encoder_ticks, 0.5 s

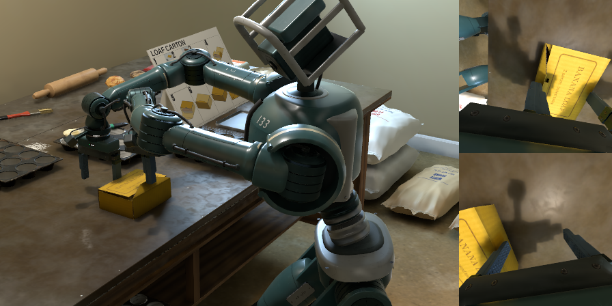R joints 100 38 -112 76 -78 76 -24, 554 -248 39, 1 1 -100, 86 -51 0, 104. L joints 99 -16 -99 63 107 -88 -44, 403 -157 84, -8 4 -100, 85 -51 -9, 0. Torso joints 297. Base. Camera 142 1537 851, 3 -93 -38, -100 -4 0
3190,2477,771,2915,1163,2915,1779,104,3178,1861,925,2760,3270,1052,1552,0,297,0,0,2048

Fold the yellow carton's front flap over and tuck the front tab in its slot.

3186,2475,768,2910,1154,2908,1778,104,3169,1854,920,2743,3264,1057,1543,0,297,0,0,2048
